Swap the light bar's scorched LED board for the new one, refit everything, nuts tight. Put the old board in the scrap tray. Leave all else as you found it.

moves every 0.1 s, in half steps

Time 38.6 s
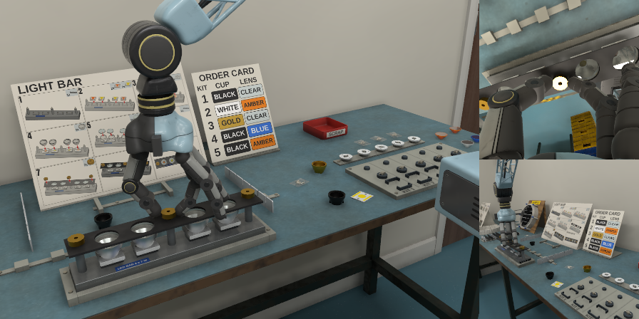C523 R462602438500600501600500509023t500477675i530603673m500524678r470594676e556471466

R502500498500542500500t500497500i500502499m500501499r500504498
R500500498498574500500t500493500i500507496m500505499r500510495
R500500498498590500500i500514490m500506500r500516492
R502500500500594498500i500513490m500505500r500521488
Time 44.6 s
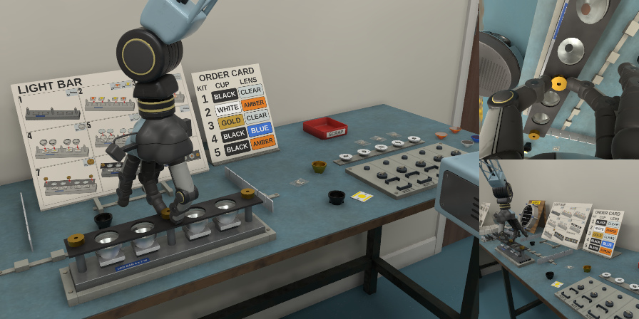C523 R462603438500600500421500562019t500477675i530598675m500520677r470605672e541452414

R498498500500396502500
R498498500500396500500
R498496498500396500500
R500496498498396500500
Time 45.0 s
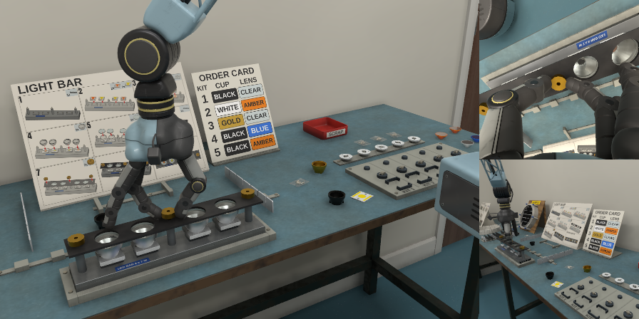C523 R462603438500600500401500488019t500477675i530598675m500519677r470605672e544453425

R500498500500398500500
R500498500500400500500
R500496500500402500500
R500496500500402500500
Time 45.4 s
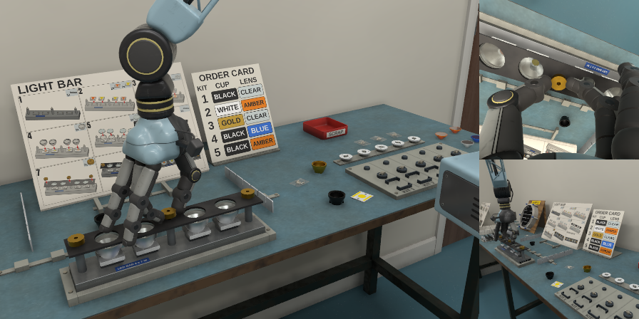C523 R462603438501600500429501430019t500477675i530598675m500520677r470605672e546456435

R500496500500402502500
R500496500500400502500
R500496502500402500500
R500496502500404500500
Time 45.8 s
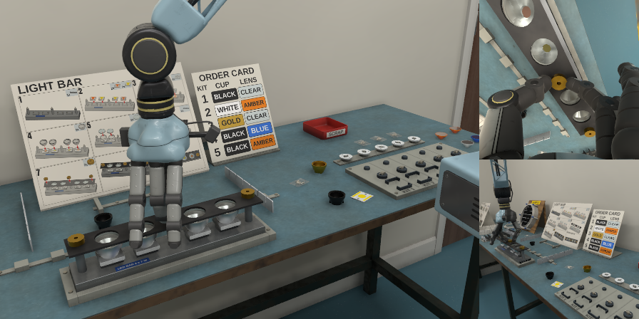C523 R462603438501600501504501400020t500477675i530598675m500520677r470605672e550459445

R500496502500404500500
R500496502500406502500
R500496502500406502500
R502500502500406500500
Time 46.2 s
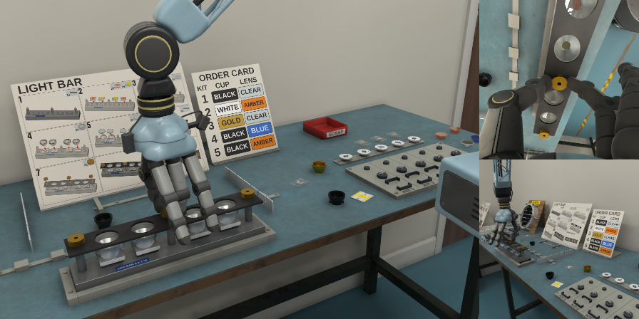C523 R462602438500600500569500427019t500478675i530598675m500520677r470605672e553464454

R502500502500406500500
R500500502500406502500
R500500502500408502500
R500500502502416500500
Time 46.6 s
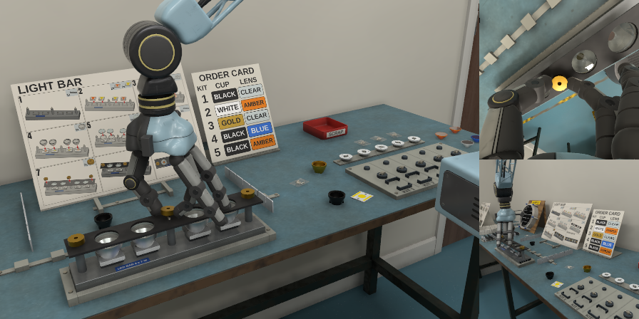C523 R462602438500600500599500488019t500478675i530598675m500521677r470605672e556470463

R500498500502448500500
R502496498500480500500
hold
hold
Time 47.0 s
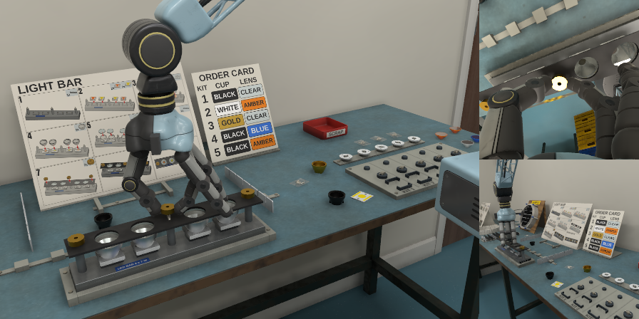C523 R462602438500600500600500505019t500478675i530598675m500520677r470605672e556471466

hold
hold
R503480505500510500500
R506462513500526500500
R512466528500556500500
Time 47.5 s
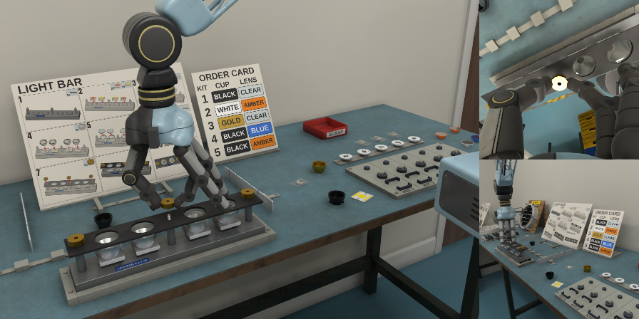C523 R463598439499600501600501496019t500478675i530598675m500520677r470605672e558468465

R518486541498584500500
R520498550498598500500
R522498554500600498500
R522498554500604498500
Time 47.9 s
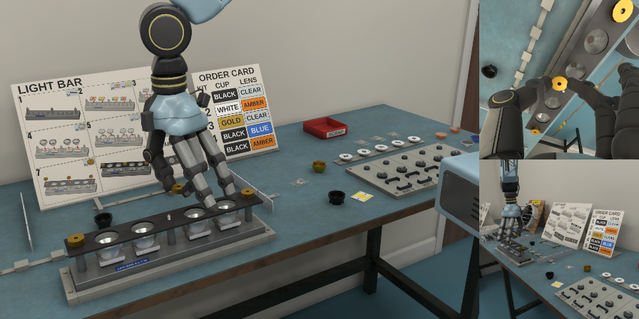C523 R467596449500600500575500433019t500478675i530598675m500520677r470605672e561461460

R520500554500606498500
R524500555500606498500
R524500555500606500500
R524500555500606500500
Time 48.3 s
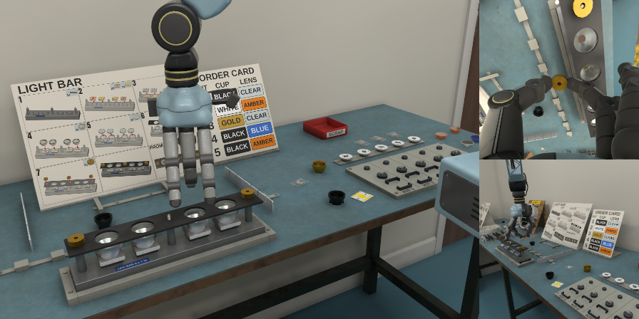C523 R472596461500600500504500400019t500478675i530598675m500520677r470605672e562456455

R522500554500604498500
R518502550500596498500
R517506543500586500500
R516510537500572500500
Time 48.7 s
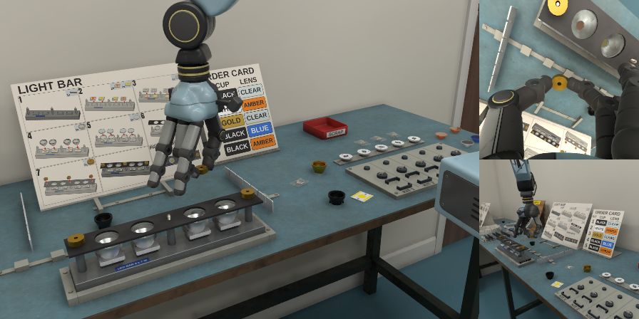C523 R476597471500600500437500423019t500478675i530598675m500520677r470605672e562453451

R515514533500560498500
R510522526500546498500
R507532517500534500500
R505556509502520500500
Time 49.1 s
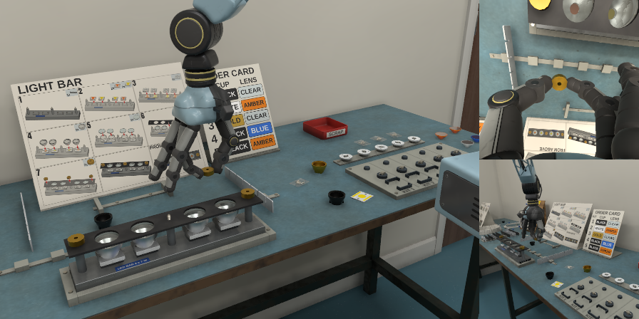C523 R478602477501600500413501451019t500478675i530598675m500520677r470605672e559455450

R502580502
R500584500
R500568500
R502546500
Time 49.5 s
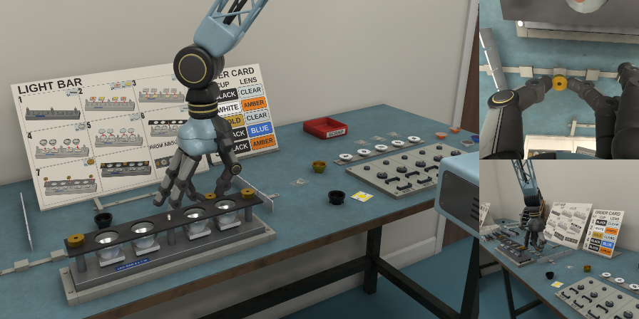C523 R479618477501600500411501454019t500478675i530598675m500520677r470605672e552463453

R502530498500500502500
R502516500
hold
hold
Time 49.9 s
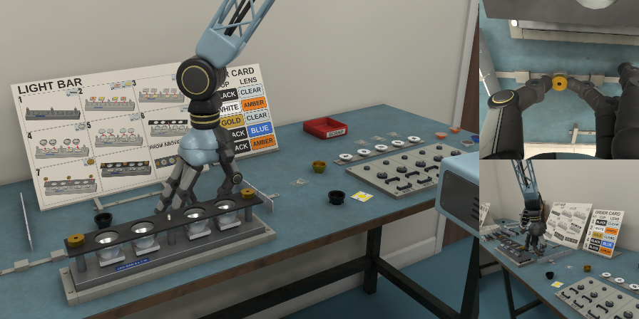C523 R479622477500600500411500454019t500478675i530598675m500520677r470605672e551466455

Rt500509497m500485494r500502499
Rt500503499m500494498r500501499
Rt500499500m500500501r500499500
Rm500501500r500499500
